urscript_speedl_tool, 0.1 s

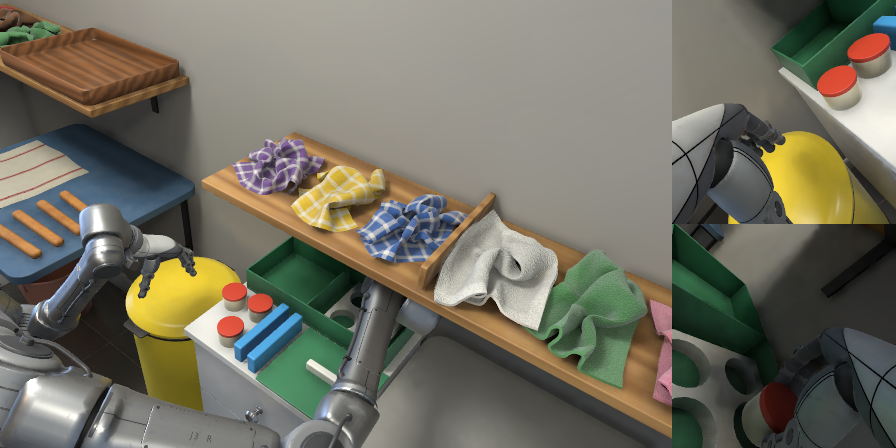R 175 820 826, 14 91 39, -30 -34 89, 50, tips 13 15 134, 26 81 136, 6 82 135, -11 47 60. L -325 849 875, 0 100 0, -68 0 -73, 104, tips 9 10 133, 25 -112 135, 6 -113 135, -11 -113 131. Base. Camera 1637, 4 60 80, 100 -7 0

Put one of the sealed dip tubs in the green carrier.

speedl(in_tool([-0.004, 0.004, 0.013, 0.03, 0.03, 0.00]), a=5) # right
rq_move(169) # right
set_thumb([0.000, 0.000, 0.000]) # right
set_index([0.000, 0.000, 0.000]) # right
set_middle([0.000, 0.000, 0.000]) # right
set_ring([0.000, 0.000, 0.000]) # right
speedl(in_tool([0.001, 0.003, -0.002, 0.00, 0.00, 0.00]), a=5) # left
rq_move(0) # left
set_thumb([0.000, 0.000, 0.000]) # left
set_index([0.000, 0.000, 0.000]) # left
set_middle([0.000, 0.000, 0.000]) # left
set_ring([0.000, 0.000, 0.000]) # left
set_base([0.000, 0.000, 0.00])
